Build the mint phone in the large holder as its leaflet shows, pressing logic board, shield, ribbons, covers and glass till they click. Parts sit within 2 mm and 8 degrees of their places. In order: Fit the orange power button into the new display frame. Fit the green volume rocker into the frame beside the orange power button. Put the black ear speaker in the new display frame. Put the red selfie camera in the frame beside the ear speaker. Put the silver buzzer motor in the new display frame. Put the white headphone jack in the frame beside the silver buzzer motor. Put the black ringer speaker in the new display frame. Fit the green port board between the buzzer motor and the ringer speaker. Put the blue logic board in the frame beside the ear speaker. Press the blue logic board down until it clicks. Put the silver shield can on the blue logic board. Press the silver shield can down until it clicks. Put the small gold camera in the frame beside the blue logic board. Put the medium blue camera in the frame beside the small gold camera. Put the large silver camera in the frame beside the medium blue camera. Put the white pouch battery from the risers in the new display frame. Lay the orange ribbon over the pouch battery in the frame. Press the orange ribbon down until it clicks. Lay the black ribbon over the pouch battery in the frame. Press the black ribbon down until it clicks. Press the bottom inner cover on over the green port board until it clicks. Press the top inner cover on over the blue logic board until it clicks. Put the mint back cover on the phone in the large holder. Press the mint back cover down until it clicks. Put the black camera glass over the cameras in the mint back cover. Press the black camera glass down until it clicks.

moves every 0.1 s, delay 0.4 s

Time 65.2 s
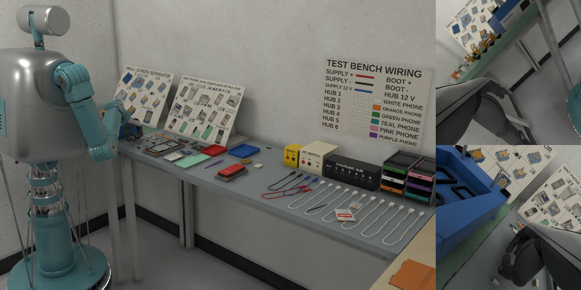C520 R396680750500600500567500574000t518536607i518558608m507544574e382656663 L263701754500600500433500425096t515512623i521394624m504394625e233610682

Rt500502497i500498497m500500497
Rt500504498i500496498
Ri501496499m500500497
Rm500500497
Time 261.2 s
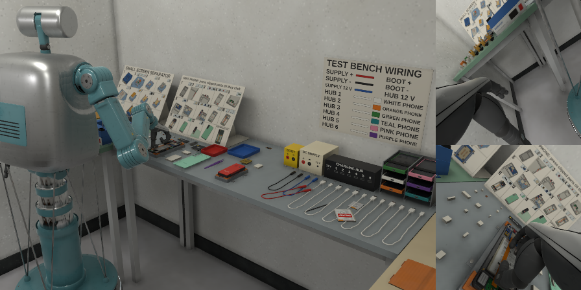C520 R432677722500600501569499573018t517523607i517570607m506544575e417650634 L265701715500600500456500410096t515512623i521394624m504394625e255610638

hold
hold
hold
Ri500501502
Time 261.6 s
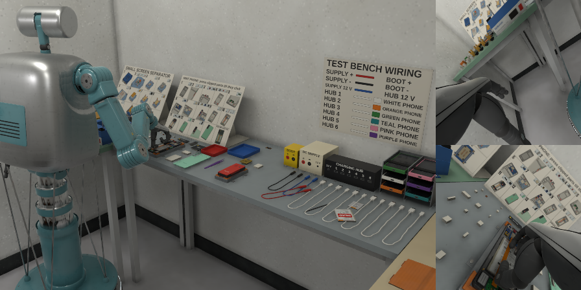C520 R432677722500600501569499573019t517523607i517570607m506544575e417650634 L265701715500600500456500410096t515512623i521394624m504394625e255610638

hold
hold
hold
R500504499i499501501
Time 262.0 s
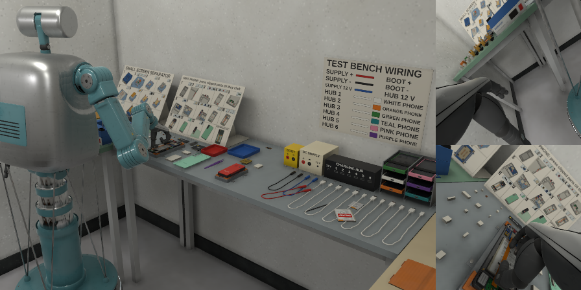C520 R432677722500600501569499573019t517523607i517571607m506544575e417650634 L265701715500600500456500410096t515512623i521394624m504394625e255610638

R500505499
R500507499i499501500
R499509499
R499510499
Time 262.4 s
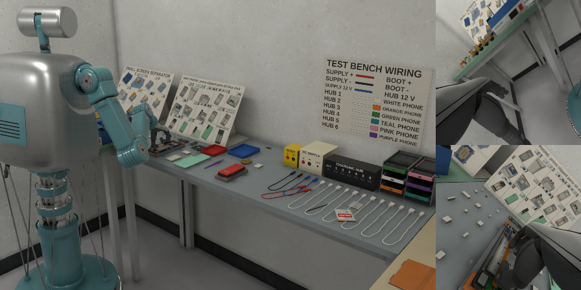C520 R432677722500600501569499573019t517523607i517570608m506544575e417650634 L265701715500600500456500410096t515512623i521394624m504394625e255610638

R499510499t500499500
Ri499502502
Rt501499501
hold
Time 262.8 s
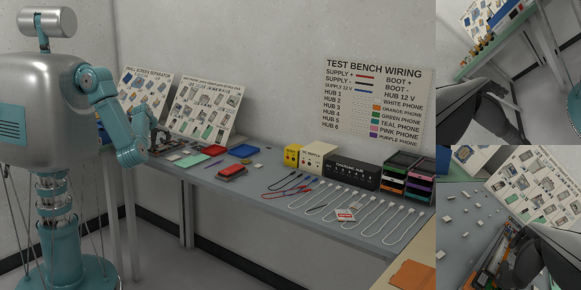C520 R432677722501600501569499573018t517523606i517570607m506544575e417650633 L265701715500600500456500410096t515512623i521394624m504394625e255610638

hold
R500505499t501497502i499505503
R500500499
R500494500t501497502i499505503
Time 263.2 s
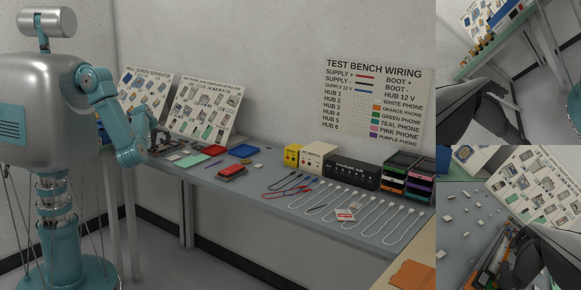C520 R432678722501600502569498573018t516523605i517570606m506544575e417650633 L265701715500600500456500410096t515512623i521394624m504394625e255610638

R500489500i499505503
R500485500t499500500i500501500
R500483500t499501499i500498498
R501489500i501497498
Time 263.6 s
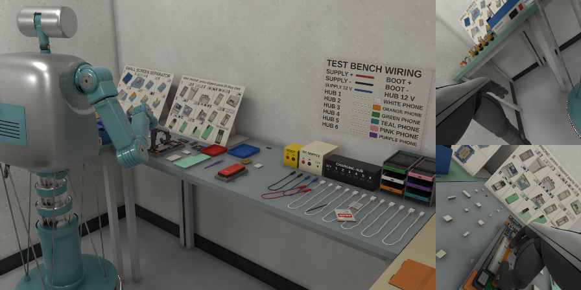C520 R431677722500600501568499573021t517522606i517571607m506544575e417650633 L265701715500600500456500410096t515512623i521394624m504394625e255610638

hold
hold
R500500500
hold
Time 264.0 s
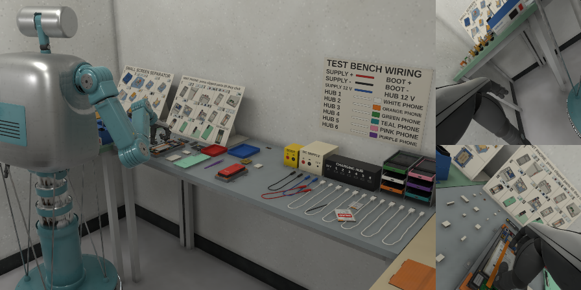C520 R431671722500600501568499573023t517521607i516575609m506544575e419649635 L265701715500600500456500410096t515512623i521394624m504394625e255610638

B500496499
B501489497
B502481494
B503473491
B504465489
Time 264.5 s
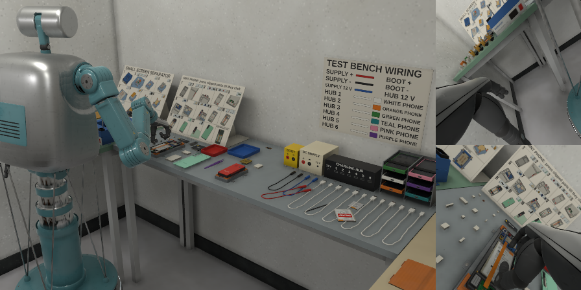C520 R432670722500600501568499573022t516521606i517573608m506544575e419649636 L265701715500600500456500410096t515512623i521394624m504394625e255610638

B505458487
B505452485
B506446484
B506442482
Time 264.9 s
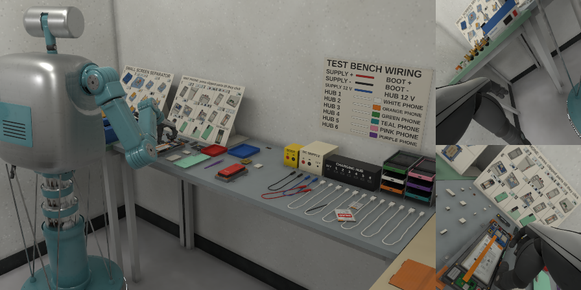C520 R442670716500600501570499571022t516521606i517573608m506544575e426649631 L275701713500600500454500411096t515512623i521394624m504394625e262610637

B506438481
B507434480
B507432479
B507431478
